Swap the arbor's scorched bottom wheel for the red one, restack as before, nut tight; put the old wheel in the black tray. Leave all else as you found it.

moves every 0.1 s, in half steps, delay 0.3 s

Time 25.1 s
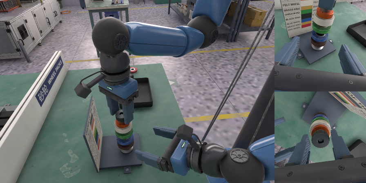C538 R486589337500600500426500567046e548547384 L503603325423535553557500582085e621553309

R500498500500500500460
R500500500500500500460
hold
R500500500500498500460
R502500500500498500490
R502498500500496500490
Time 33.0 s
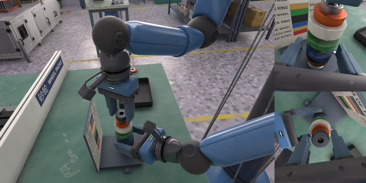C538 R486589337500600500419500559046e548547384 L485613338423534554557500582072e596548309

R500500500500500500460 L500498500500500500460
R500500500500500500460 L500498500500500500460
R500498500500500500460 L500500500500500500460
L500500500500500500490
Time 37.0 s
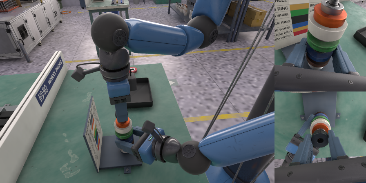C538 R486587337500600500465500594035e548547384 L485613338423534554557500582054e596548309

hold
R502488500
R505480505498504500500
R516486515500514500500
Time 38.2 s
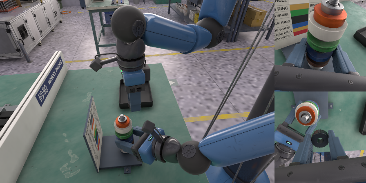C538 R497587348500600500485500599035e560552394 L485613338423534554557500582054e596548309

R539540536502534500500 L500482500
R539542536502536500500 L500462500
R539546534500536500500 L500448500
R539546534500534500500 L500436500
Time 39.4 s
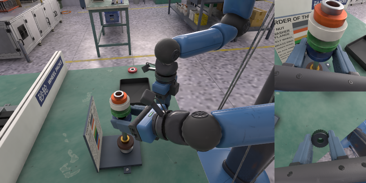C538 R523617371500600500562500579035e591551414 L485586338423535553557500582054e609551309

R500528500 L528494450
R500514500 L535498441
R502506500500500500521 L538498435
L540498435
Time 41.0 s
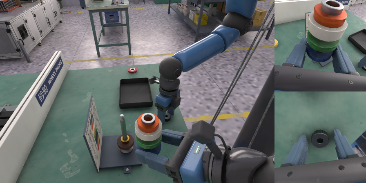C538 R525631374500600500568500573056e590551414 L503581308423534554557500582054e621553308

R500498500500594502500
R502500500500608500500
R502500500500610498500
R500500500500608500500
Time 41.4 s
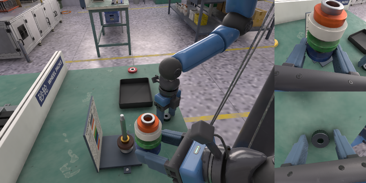C538 R525631374500600500588500547056e591551414 L502581308423534554557500582054e621553308

R500500500500610500500
R500500500500610500500
R500498500500610500500
R500498500500610500500
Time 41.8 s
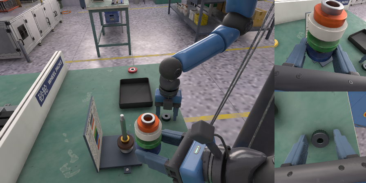C538 R525631374500600500594500467056e590551414 L502581308423534554557500582054e621553308

R502500500500610500500
R502500500500610500500
R500500500500610500500
R500498500500608500500
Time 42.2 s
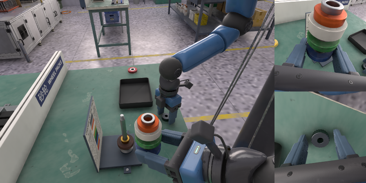C538 R525631374500600500538500408056e590551414 L502581308423534554557500582054e621553308

R500498500500610500500
R502500500500610500500
R500500500500604502500
R500500500500574502500
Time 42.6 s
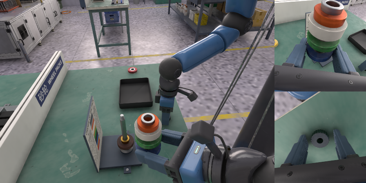C538 R525631373500600500457500409056e590551414 L502581308423534554557500582054e621553308

R500496500500540500500
R502486502500516500500
R500472500498504500500
R493460493494506497500
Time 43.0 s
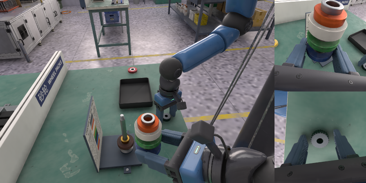C538 R525631373500600500411500454056e590551414 L502581308423534554557500582054e621553308

R482452483489514494504
R473462476481520493500
R468480469477524492507
R467492467477526492500
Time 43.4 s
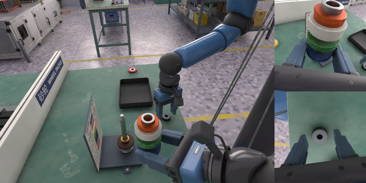C538 R524624372501600497408500461056e591551413 L503581308423534554557500582054e621553308

R464494468475526494503
R462494468474526496500
R462494468474528498503
R462494468474528498500
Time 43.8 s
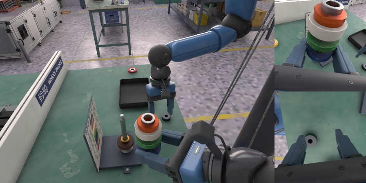C538 R517620366505598479402500479066e586552409 L502581308423534554557500582054e621553308

R462494468474526500503
R462492468473526502500
R460492468473528502503
R460492470475528504500
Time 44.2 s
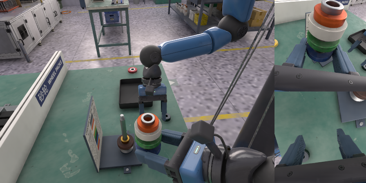C538 R508619358501592460400500499072e583553407 L503581308423534554557500582054e621553308

R460492470475526506503
R460492470475526506500
R458492469476526509500
R459494463476524509500
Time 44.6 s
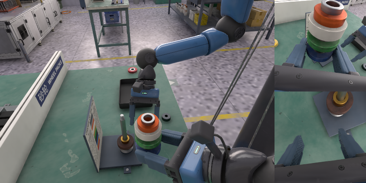C538 R500618351489582444402500520078e581553406 L502581308423534554557500582054e621553308

R460498459481522507496
R468502459489514504500
R477506462495504503494
R484506469
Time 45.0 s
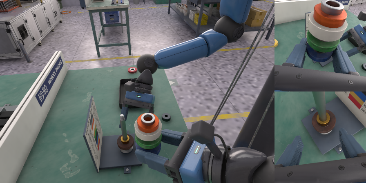C538 R490616343473570434408500538078e579553405 L502581308423534554557500582054e621553308

R489504478
R496502489
R501500496
hold
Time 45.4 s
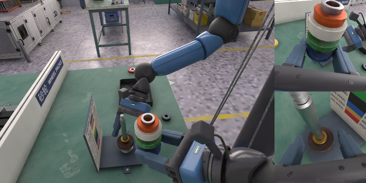C538 R485618336469567433409500542072e574553404 L502581308423534554557500582054e621553308

hold
R500500500500502500460
R500500500500502500460
R500500500500500500460
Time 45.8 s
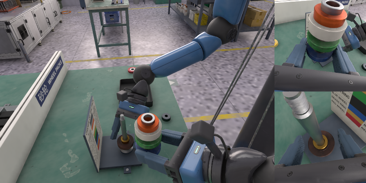C538 R485618335469567432409500542072e573553404 L503581308423534554557500582054e621553308

hold
R500498500500500500460
R502498500500500500460
R502498500500500500490
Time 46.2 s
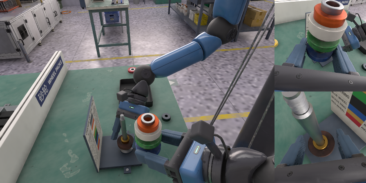C538 R485618335469567433409500542055e573553404 L502581308423534554557500582054e621553308

R500498500500500500490
R500498502500500500490
hold
hold
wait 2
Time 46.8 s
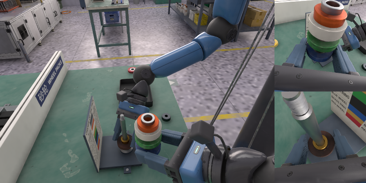C538 R485618335469567433409500542054e573553404 L502581308423534554557500582054e621553308

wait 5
R502498500
hold
hold
hold
R502488500
R502474500
R502452500
R500432500
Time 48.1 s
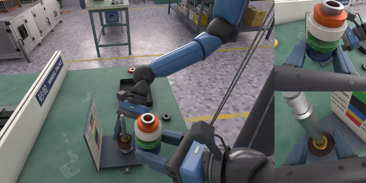C538 R485617335469567433409500542054e574553404 L502581308423534554557500582054e621553308

R500416500
R502408502
R502406500
R502410500
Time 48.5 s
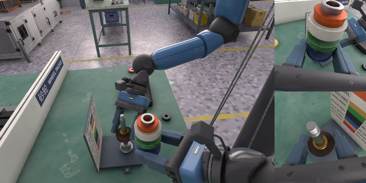C538 R485604335469567433409500542054e576553405 L502581308423534554557500582054e621553308

R506422501
R512438504
R529462508
R551486514
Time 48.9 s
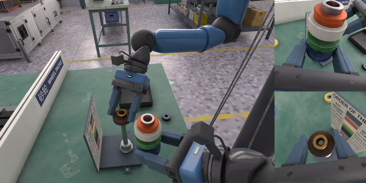C538 R485585335469567433409500542054e577553405 L502581308423534554557500582054e621553308

R574500517
R588506521
R589522524
R582542522
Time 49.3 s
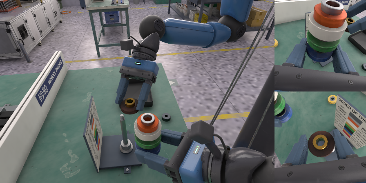C538 R496580338469567433409500542054e587552410 L502581308423534554557500582054e621553308

R562564516
R539584510
R517596505
R506602501
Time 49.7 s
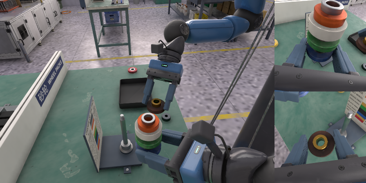C538 R513589342469567433409500542054e602547419 L503581308423534554557500582054e621553308

R502600500
R502596502
R500582502
R502568502
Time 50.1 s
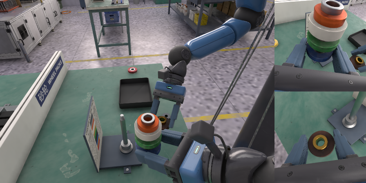C538 R515611343469567433409500542054e601548418 L502581308423534554557500582054e621553308

R502546502
R500526502
R500512500
R502506500500500500521
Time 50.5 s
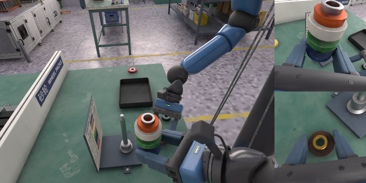C538 R515627343469567433409500542054e596550416 L502581308423534554557500582054e621553308

R502502500
hold
hold
hold
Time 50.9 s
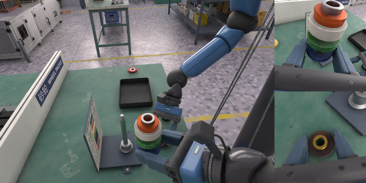C538 R515629343469567433409500542054e595550415 L502581308423534554557500582054e621553308

hold
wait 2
R502486502
R503470507
R504446513
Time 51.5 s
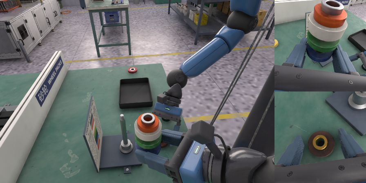C538 R515629343469567433409500542075e595550415 L502581308423534554557500582054e621553308

R501428518
R482434528504504499500
R456452538509508495500
R430476546511512494500
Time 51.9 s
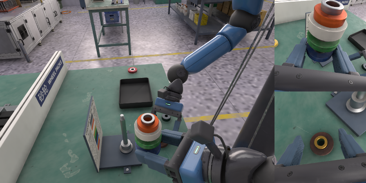C538 R516620345469567433409500542075e601548417 L502581308423534554557500582054e621553308

R413496554513514492500
R408502563513516492500
R413502570513518492503
R425502580511520494500
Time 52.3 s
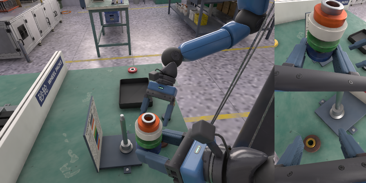C538 R505612354467572440412500548075e597550410 L503581308423534554557500582054e621553308

R436500589509522495500
R451500598507522497500
R462500602502522498503
R478502606500522502500
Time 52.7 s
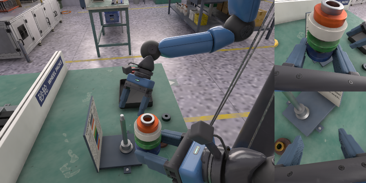C538 R486612370464579451420501560075e585552404 L502581308423534554557500582054e621553308

R492500608499522504500
R504498608497522506500
R510498609495520507500
R512500609495520507500
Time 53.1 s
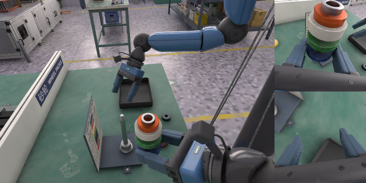C538 R479612393456580458431500572079e582553402 L502581308423534554557500582054e621553308

R512500607497520508500
R512498607497522508500
R512500609497522508503
R511500611497520508500
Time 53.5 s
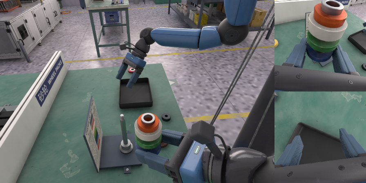C538 R480612417447576463443500582079e580553400 L503581308423534554557500582054e621553308

R512500609497520508500
R512500609497520508500
R512504607497520508500
R510524593499516506500
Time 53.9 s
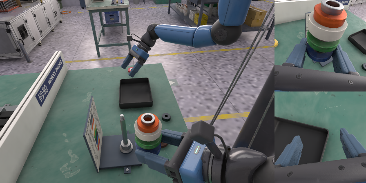C538 R483612441437571469457500590082e573553404 L502581308423534554557500582054e621553308

R509542574499510504500
R505540547
R502530525502502500500
R503516509
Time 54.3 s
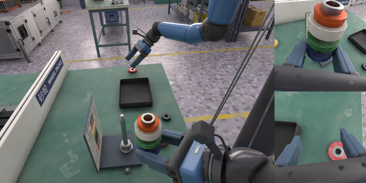C538 R485615463430567476468500595082e567552414 L503581308423534554557500582054e621553308

hold
hold
hold
R499508504
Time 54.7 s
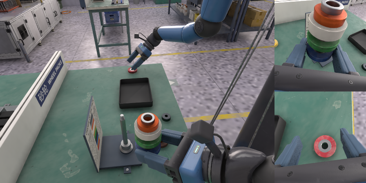C538 R486621468429567477469500595082e565552417 L502581308423534554557500582054e621553308

R499518506500500500494
R499526508 L500498500
R499530506500500500490
R502524502
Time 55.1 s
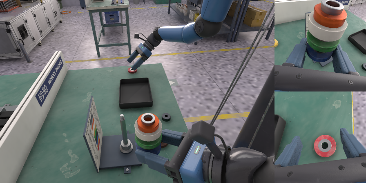C538 R486622468429567478470500595082e565552418 L503581308423534554557500582054e621553308

R502516500
R502510500
R500504500
hold
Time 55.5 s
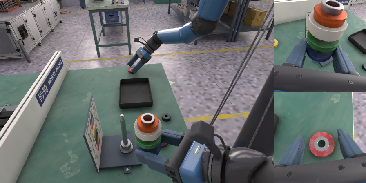C538 R485628469429567477469500595072e563551422 L502581308423534554557500582054e621553308

hold
R500498500500500500460
R502500500500500500460
R502500500500500500460
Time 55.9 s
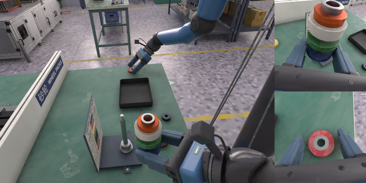C538 R485629469429567478470500595072e563551422 L502581308423534554557500582054e621553307

R500498500500500500460
R500498500500500500460
R500500500500500500490
R502500500500500500490
R502498500500500500490
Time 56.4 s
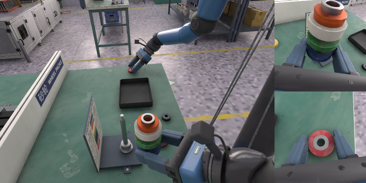C538 R485629469429567478470500595054e563551422 L502581308423534554557500582054e621553307

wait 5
R500486500
R500468500
R500444498
R497424491
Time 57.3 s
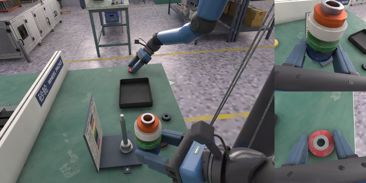C538 R485628469429567478470500595054e563551421 L502581308423534554557500582054e621553307

R491426468500496502500
R482442443498490502500
R474462419498488502500
R468474406500486500500
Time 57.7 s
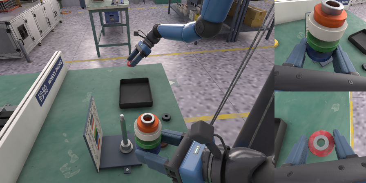C538 R485614466430567477469499595054e567552414 L502581308423534554557500582054e621553308

R471480398500484500500
R473478397500484502500
R475476395498484502500
R479476396498484502500
